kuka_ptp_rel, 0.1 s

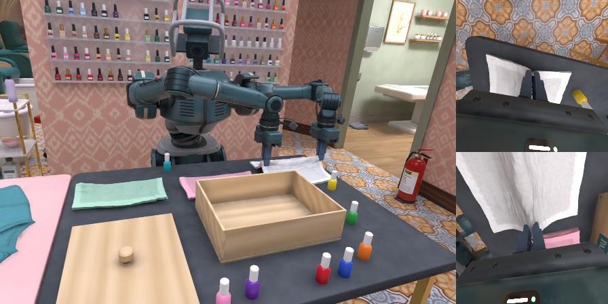R joints 108 -15 -103 77 -69 77 -3, 364 165 52, 1 0 -100, 100 0 1, 6. L joints 123 84 -119 116 -85 92 -58, 363 393 53, 0 0 -100, 100 0 0, 4. Torso joints 253. Base. Camera 1228 -307 457, -87 33 -36, 33 94 6

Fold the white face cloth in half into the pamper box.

R: PTP_REL {A1 0.96, A2 -0.03, A3 0.53, A4 -0.93, A5 0.21, A6 0.94, A7 -0.27}
R: GRIP(0.9)
L: PTP_REL {A1 0.55, A2 -0.21, A3 0.99, A4 -0.45, A5 0.27, A6 0.39, A7 -0.24}
L: GRIP(1.0)
